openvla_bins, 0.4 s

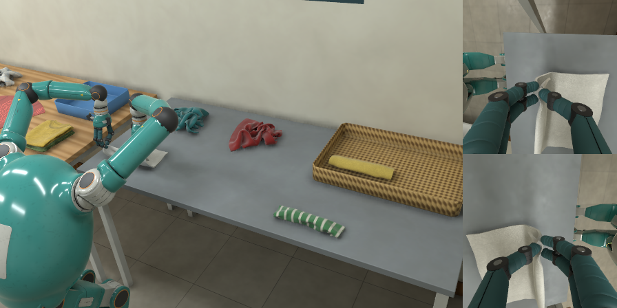R -374 2 1958, -1 90 44, -50 37 -78, 0, tips 0 -8 144, 12 9 146, -12 9 146. L -555 -43 2053, 1 90 43, 50 -38 78, 0, tips 0 7 144, 12 -10 146, -12 -9 146. Base. Camera 1153, -10 -82 -56

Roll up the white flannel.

121 152 128 104 121 142 0 128 128 128 128 128 128 128 128 128 121 152 128 102 122 141 0 128 128 128 128 128 128 128 128 128 128 128 128
